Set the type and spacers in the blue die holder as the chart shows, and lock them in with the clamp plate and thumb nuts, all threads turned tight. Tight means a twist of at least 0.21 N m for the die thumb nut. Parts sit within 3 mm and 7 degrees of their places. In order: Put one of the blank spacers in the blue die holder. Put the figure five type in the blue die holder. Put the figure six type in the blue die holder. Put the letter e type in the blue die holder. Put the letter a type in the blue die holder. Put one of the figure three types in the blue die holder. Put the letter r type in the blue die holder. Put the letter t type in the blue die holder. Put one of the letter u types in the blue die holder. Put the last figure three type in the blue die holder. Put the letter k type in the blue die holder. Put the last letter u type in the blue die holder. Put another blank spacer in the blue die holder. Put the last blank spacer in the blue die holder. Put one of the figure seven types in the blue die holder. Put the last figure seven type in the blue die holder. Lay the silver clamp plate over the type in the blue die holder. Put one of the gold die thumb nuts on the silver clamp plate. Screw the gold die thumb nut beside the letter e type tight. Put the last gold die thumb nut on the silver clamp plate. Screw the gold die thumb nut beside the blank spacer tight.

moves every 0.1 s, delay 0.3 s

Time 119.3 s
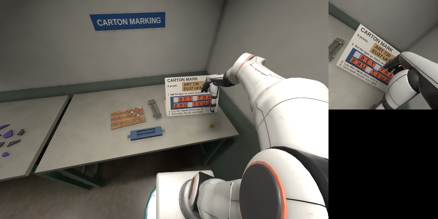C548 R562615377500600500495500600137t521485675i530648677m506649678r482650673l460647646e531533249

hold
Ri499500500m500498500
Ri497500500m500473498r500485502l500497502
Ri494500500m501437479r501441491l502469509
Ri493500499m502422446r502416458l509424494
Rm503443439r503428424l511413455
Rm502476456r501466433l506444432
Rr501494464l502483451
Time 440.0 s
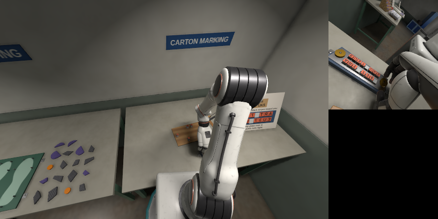C548 R569696337500600498520498402027t524532655i524600656m509562605r486557594l470555584e547547312

R494505504
R489501504
R486500501i499499500
R484499502i499496499
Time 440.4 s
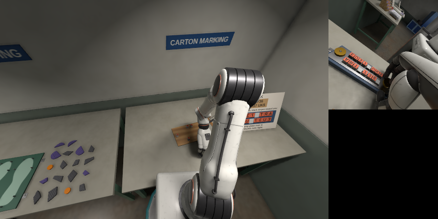C548 R570701336501600498520498402028t524532655i524600657m509562605r486557594l470555584e548549315

R485499507
R489499512i501493498
R494500516500500500500
R501500520i501492497
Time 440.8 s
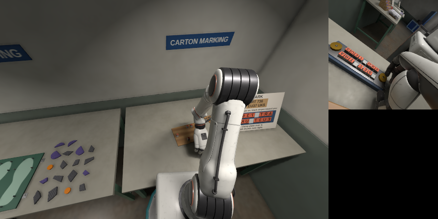C547 R564701337501600498520498402030t524532655i523605658m509562605r486557594l470555584e545549316

R507498520i501492497
R508492514
R507486504i499500500
R513487484i499503501
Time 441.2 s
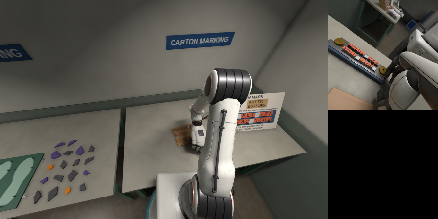C548 R562701343502600498519497402027t524532655i524599655m509562605r486557594l470555584e544551318

R519494465
R517505469
R509513486i500501501
R501512499
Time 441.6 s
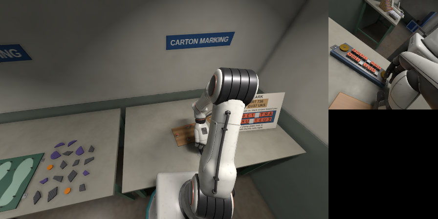C548 R567696341501600498520497402027t524532655i524598655m509562605r486557594l470555584e545550316

R494506505
R489501503
R486500500
R484500502
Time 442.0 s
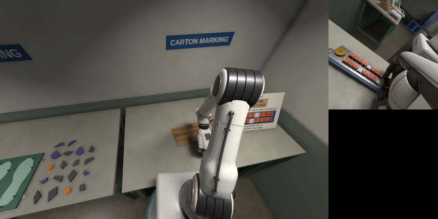C548 R570701336501600498520498402028t524532655i524600657m509562605r486557594l470555584e548549314

R484500507i500495499
R488500512i500494498
R494499517i501493498
R501499519i501492498
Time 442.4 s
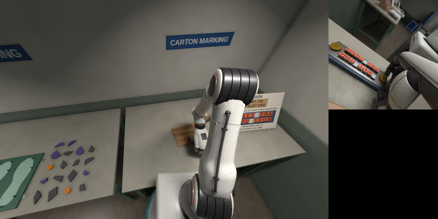C547 R564701337501600498520497402030t524532655i523605658m509562605r486557594l470555584e545549316

R507498519i501491498
R508492515i501495499
R508487505i500499500
R513487484i500503501
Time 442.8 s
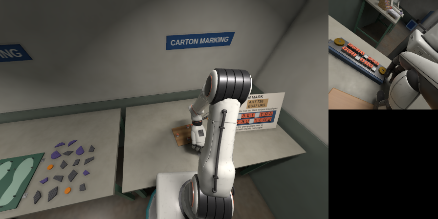C548 R562701343502600498519497402027t524532655i524599656m509562605r486557594l470555584e544551318

R518494465i500504501
R516505470
R510514486
R501512499i499501500
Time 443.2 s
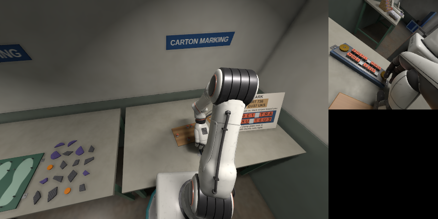C548 R567696341501600498520497402027t524532655i524598656m509562605r486557594l470555584e545550315

R493505505
R489501503
R486500500
R484500502i500496499
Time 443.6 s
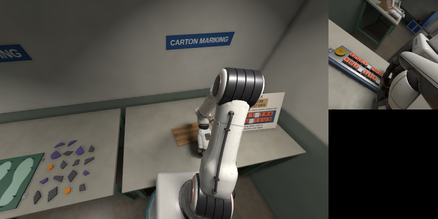C548 R570701336501600498520498402028t524532655i524601656m509562605r486557594l470555584e548549315

R485500507i501494499
R489500512i501493499
R493500517
R501500520i501492498
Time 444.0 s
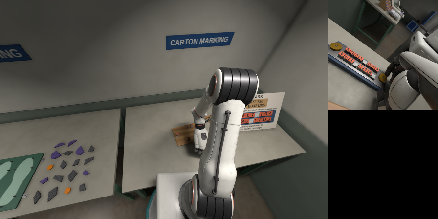C547 R564701337501600498520497402030t524532655i523605657m509562605r486557594l470555584e545550316

R507498520i501492498
R508492514
R508487504i500499500
R513487484i500503501
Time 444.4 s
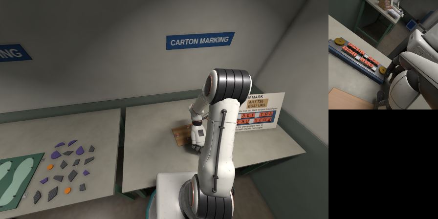C548 R562701343502600497519497402027t524532655i524599656m509562605r486557594l470555584e544552318

R518492466i500504501
R513497473
hold
R500499499
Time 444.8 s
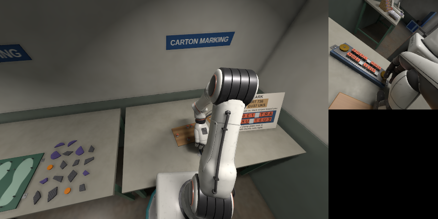C548 R567696341501600498520498402026t524532655i524598656m509562605r486557594l470555584e545550316

hold
R501501499
R504509496
R506515494
